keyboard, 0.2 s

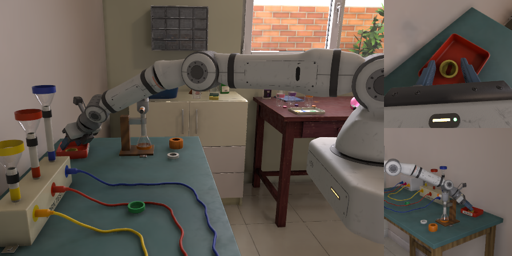R -422 358 1080, -61 67 43, 58 0 81, 51. Camera 398, 0 26 96, 100 -1 0

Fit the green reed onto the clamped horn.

> d13 r24 s17
